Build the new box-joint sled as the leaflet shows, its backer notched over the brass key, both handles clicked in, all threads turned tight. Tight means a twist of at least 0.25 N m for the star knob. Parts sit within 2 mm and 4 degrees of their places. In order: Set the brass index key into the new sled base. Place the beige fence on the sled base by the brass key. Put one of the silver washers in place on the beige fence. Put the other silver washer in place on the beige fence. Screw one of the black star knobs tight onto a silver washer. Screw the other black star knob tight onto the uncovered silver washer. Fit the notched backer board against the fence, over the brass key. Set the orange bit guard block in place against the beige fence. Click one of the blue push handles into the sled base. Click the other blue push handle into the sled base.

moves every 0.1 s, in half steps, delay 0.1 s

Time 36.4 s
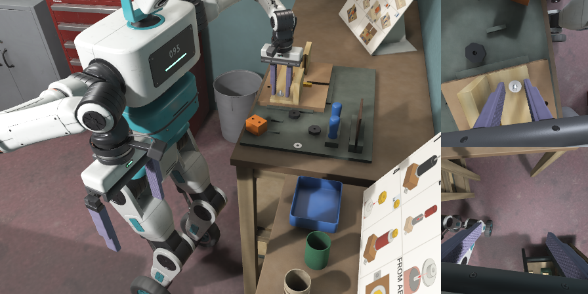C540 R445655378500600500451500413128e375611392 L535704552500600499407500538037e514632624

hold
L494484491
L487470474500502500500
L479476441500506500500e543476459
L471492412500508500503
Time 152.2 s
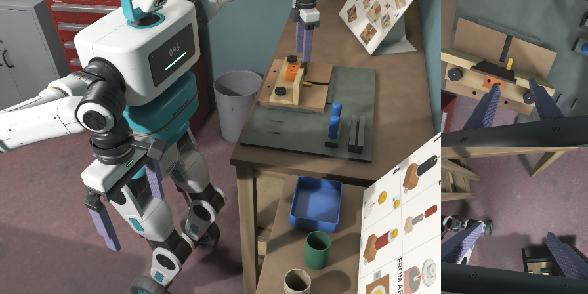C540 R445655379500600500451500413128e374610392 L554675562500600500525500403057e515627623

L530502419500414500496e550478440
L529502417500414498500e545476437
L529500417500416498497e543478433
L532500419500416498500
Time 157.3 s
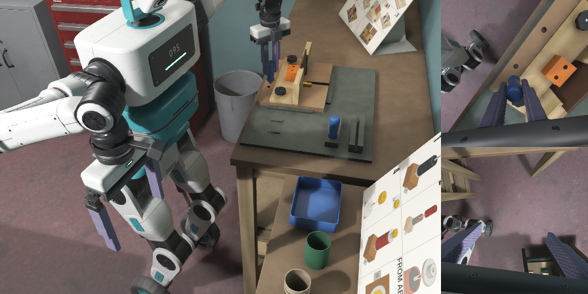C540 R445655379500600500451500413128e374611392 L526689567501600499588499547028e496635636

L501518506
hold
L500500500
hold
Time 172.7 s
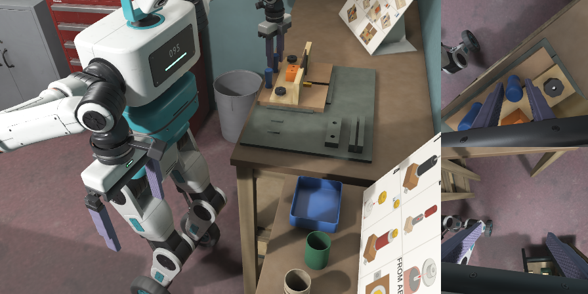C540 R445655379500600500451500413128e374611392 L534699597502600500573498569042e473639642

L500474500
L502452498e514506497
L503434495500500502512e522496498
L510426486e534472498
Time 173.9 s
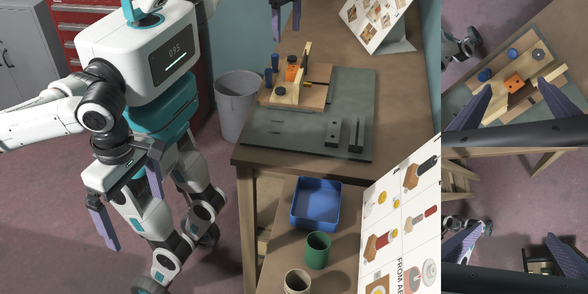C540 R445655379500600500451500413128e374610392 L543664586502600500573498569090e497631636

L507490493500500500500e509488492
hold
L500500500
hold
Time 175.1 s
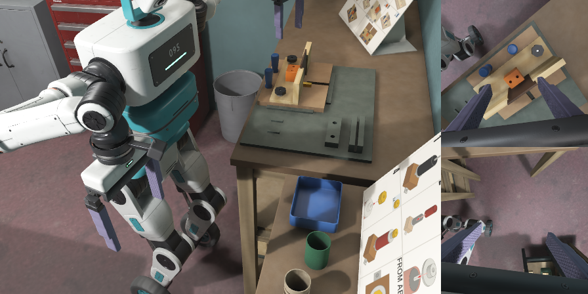C540 R445655379500600500451500413128e374611392 L544662584502600500573499569090e499628634

done
